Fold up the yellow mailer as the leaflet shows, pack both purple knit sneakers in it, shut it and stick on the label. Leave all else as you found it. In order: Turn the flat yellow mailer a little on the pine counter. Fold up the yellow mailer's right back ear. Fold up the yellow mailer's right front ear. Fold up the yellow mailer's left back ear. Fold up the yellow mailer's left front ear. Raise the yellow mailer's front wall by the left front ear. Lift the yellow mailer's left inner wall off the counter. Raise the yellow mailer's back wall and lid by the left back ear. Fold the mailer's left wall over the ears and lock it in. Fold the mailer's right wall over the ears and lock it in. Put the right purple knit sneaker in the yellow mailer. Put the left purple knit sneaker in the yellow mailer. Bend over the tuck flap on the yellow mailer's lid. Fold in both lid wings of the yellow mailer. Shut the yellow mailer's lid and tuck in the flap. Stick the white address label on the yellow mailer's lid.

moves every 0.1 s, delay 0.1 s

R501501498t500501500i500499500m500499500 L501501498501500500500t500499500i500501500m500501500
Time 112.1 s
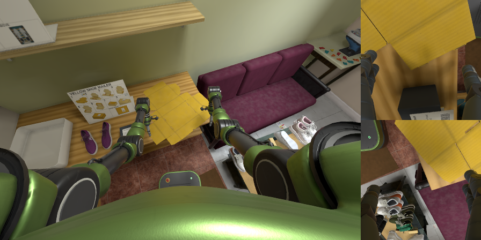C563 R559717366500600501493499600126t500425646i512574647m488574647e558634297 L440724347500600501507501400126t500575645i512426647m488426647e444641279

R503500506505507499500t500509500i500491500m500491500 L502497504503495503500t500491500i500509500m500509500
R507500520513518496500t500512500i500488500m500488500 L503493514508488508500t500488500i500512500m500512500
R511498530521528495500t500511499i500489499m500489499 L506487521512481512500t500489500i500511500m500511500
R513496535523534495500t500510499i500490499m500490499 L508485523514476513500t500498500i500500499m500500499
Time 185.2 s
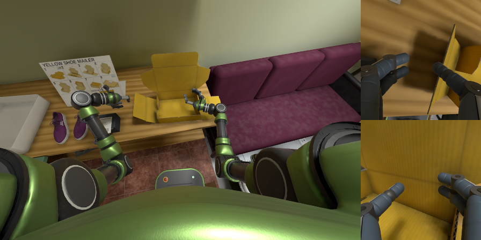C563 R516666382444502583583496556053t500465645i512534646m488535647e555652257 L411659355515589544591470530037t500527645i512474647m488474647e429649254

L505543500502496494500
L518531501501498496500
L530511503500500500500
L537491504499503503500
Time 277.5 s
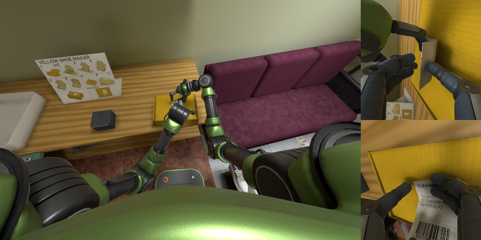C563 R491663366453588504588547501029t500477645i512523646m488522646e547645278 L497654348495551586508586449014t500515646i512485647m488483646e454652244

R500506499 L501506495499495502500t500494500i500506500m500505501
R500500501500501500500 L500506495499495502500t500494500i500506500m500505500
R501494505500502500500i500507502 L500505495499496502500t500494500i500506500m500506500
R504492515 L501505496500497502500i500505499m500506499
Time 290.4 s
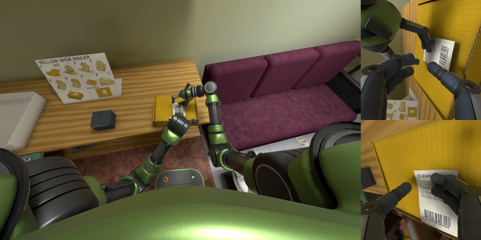C563 R493662359444583506583556500030t500477645i512523647m488523647e550648269 L498652336500549587501587451020t500519646i512482647m488482647e449653237

hold
Ri500502501
hold
R499507496m500521503 L500502494501500500500
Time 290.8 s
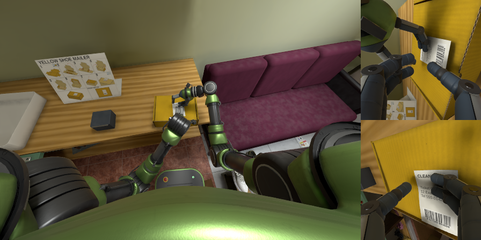C563 R493662359444583506583556500030t500477645i512523647m488523647e550648269 L498652336500550587501587450020t500519646i512482647m488482647e449653237

R499498495499502500500 L498506478506500500500
R499489493i500502501 L496513463511500500500
R498481490499502500500 L493524459514501501500
R498480488i500498499m500514501 L492533464514501501500
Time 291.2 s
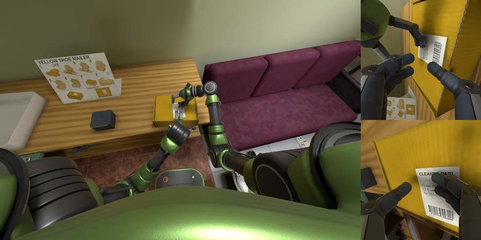C564 R493659357444583506583556498038t500477645i512525648m488538650e550649268 L497655326499541591501591459020t500519646i512482647m488482647e439653226

R497485487498500500500m500496499 L492543474513501500500
R497492487496498499500m500484498 L492548484511500500500
R497497487495497498500m500483497 L493546494508500500500
R497500488496497498500m500488498 L495539502505500500500
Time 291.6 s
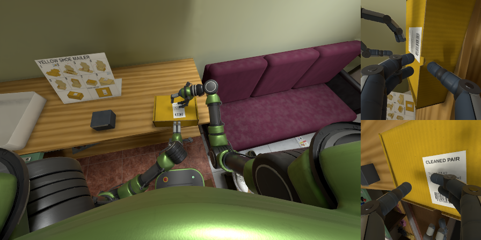C563 R493655354445583504583555497034t500477645i512523647m488532648e549649268 L494668321500529596500596471020t500519646i512482647m488482647e428652219

R498501488496497498500 L497529509
R498502488496497499500 L498520513
R498501488495497499500 L499510516
R497501488495497499500 L500505517
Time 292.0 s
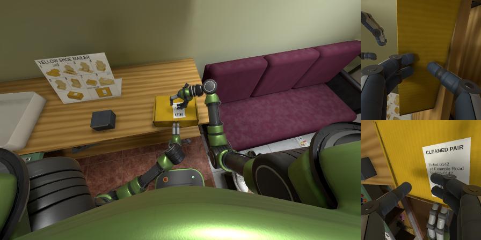C563 R492655350447585497585553498030t500477645i512523647m488523647e549649268 L493678325500526597500597474019t500519646i512482647m488482647e427651216

R497501488496497498500 L501502518
R497502488496498498500 L501502518
R497502488496498498500 L500501518
R498502489496498498500 L501501518
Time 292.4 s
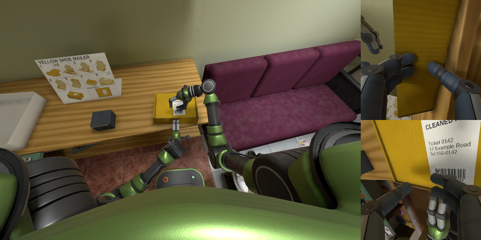C563 R491656346448585491586552497030t500477645i512523647m488523647e548649268 L493678331500526597500597474019t500519646i512482647m488483646e430652218

R499501492497498499500 L500501517
L498499510
L491495489m500498500
L480488470
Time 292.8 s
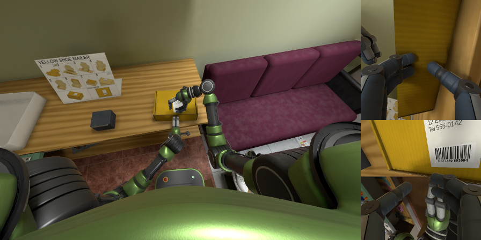C564 R490656344450585488586550497030t500477645i512523647m488523647e548649267 L492678336500526597500597474019t500519646i512482647m488483646e434652220

L464480463m500499500
R499500498 L454473470
L455474480
L461478488
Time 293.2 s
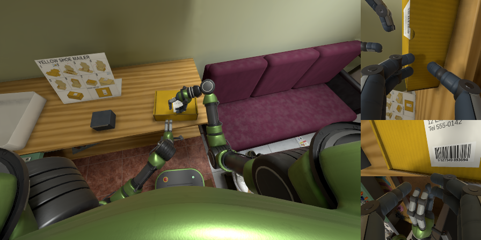C563 R490656344450585487586550497030t500477645i512523647m488523647e548649268 L478669325500526596500596474020t500519646i512482647m488481646e424648206

L467481491
L469482493m500501500
L469482495
L469483497
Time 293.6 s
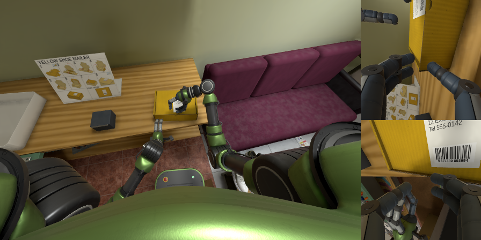C563 R490656344450585487586550497030t500477645i512523647m488523647e548649268 L466662323500526596500596474020t500519646i512482647m488482646e424645196

L469483498
L469483499502499500500
L469483502503499500500
L469484504504500501500
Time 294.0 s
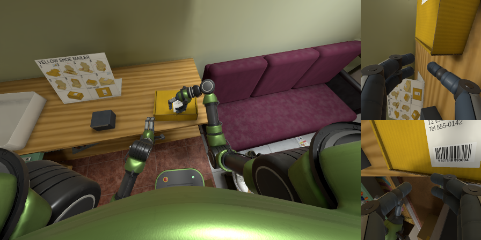C563 R490656344450585487586550497030t500477645i512523647m488523647e548649268 L455656324500525597501597475019t500519646i512482647m488482646e431643189

L469484506504500501500
L468484507505500500500
L468484507506500500500
L468485507507501499500
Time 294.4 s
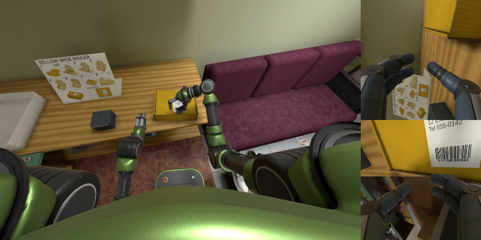C563 R490656344450585487586550497030t500477645i512523647m488523647e548649268 L444650327500520598500598480019t500519646i512482647m488482646e442643188

L468485506507502499500
L470486505507502499500
L480491503
L490496500503500500500
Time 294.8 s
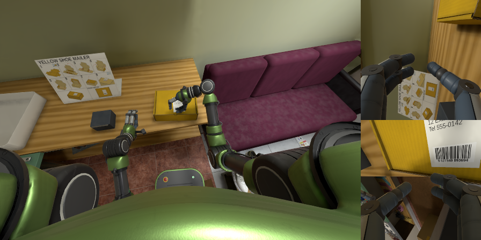C563 R490656344450585487586550497030t500477645i512523647m488523647e548649268 L435645329503512599501599488019t500519646i512482647m488482646e453645191

hold
hold
hold
hold
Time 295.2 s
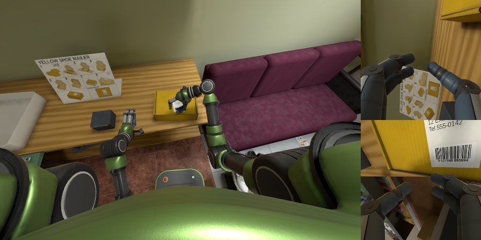C563 R490656344450585487586550497030t500477645i512523647m488523647e548649268 L434644329502511599501599489019t500519646i512482647m488482646e453644191

L500502499
L500503498
hold
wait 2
R502507496500499500500
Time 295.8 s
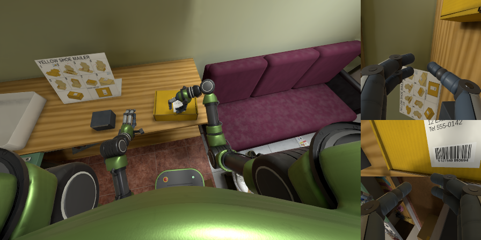C563 R490656344450585487586550497030t500477645i512523647m488523647e548649268 L434645329502511599501599489019t500519646i512482647m488482646e453644191

R504514494500498500500
R505518492
R504518492
R502514494
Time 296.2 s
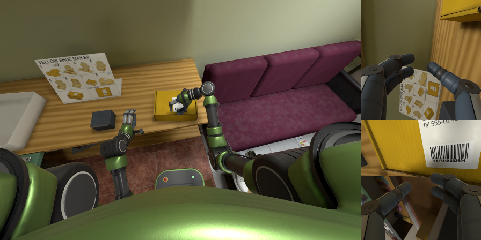C563 R491660342450585486586551499030t500477645i512523647m488523647e549649265 L434645329502511599501599489019t500519646i512482647m488482646e453644191

R501510497
R500506501
R500503504
R500502506
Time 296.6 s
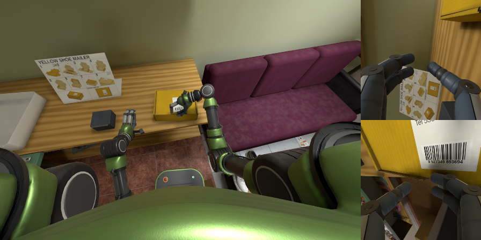C563 R492663342450585486586550499030t500477645i512523647m488523647e549650264 L434645329502511599501599489019t500519646i512482647m488482646e453644191

R500501508
R500501509
R500500510
R500500508
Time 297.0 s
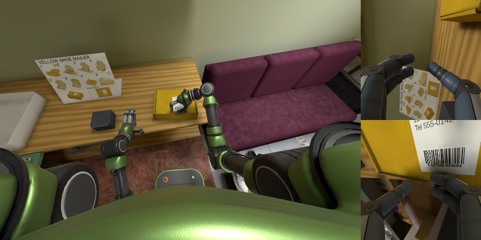C563 R492663346450585486586550499029t500477645i512523647m488523647e549649268 L434645329502511599501599489019t500519646i512482647m488482646e453644191

R500500506
R500501504
hold
R500501500
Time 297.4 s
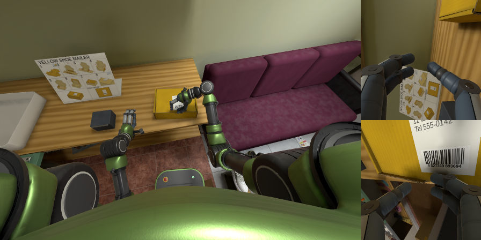C563 R492663348450585486586550499029t500477645i512523647m488522647e548648269 L434645329502511599501599489019t500519646i512482647m488482646e453644191

hold
Rm500501500
R500501499500499500500
R500500499494495499500
R500500499488491499500
R500500500483488499500
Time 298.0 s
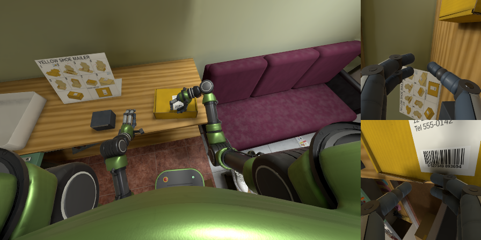C563 R491663348451585479587550500029t500477645i512523647m488522646e548647273 L434645329502511599501599489019t500519646i512482647m488482646e453644191

R501501500482488500500
R501502500486492500500
R501502499
R500502501
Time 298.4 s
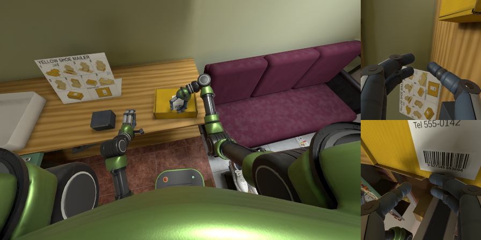C564 R492663348455580460587550500028t500477645i512521646m488522646e546642282 L434645329502511599501599488019t500519646i512482647m488482646e453644190

R500502503500499500500i500503501
R499501507
R499501509 L500502499
R499501509i500504501
